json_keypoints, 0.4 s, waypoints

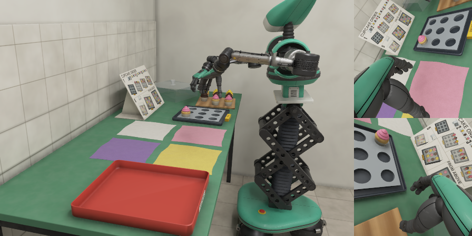R 546 -201 123, 1 0 -100, 73 69 1, 69, tips 15 5 125, 24 90 126, 6 89 125, -10 40 66, -21 39 60. L 396 370 233, -1 1 -100, -70 72 1, 96, tips 15 12 123, 21 -106 124, 4 -106 125, -13 -107 122, -28 -104 102. Base. Camera 241 1885 585, 20 -93 -30, -98 -22 2
{"right": {"points": [545.0, -201.1, 243.3, 513.5, -231.8, 123.1, 578.3, -170.4, 123.6], "thumb": [15.3, 5.1, 124.6], "index": [23.6, 89.8, 125.9], "middle": [6.3, 89.0, 125.5], "ring": [-9.6, 40.3, 65.9], "little": [-21.2, 39.3, 59.6]}, "left": {"points": [396.5, 369.7, 353.4, 355.5, 411.9, 233.9, 436.3, 328.7, 233.0], "thumb": [15.1, 12.0, 123.1], "index": [21.1, -105.7, 124.2], "middle": [4.0, -106.3, 125.3], "ring": [-12.5, -106.8, 121.6], "little": [-28.1, -104.4, 102.2]}, "base": [0.0, 0.0, 0.000]}

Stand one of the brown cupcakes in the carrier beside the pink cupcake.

{"right": {"points": [531.3, -317.4, 237.4, 499.2, -348.2, 117.3, 564.2, -286.7, 117.5], "thumb": [15.3, 4.9, 124.6], "index": [23.3, 90.1, 126.0], "middle": [6.3, 89.2, 125.5], "ring": [-9.7, 39.6, 65.8], "little": [-20.5, 39.3, 59.5]}, "left": {"points": [396.6, 369.5, 353.5, 355.6, 411.9, 234.0, 436.4, 328.7, 233.0]}, "base": [0.0, 0.1, 0.000]}
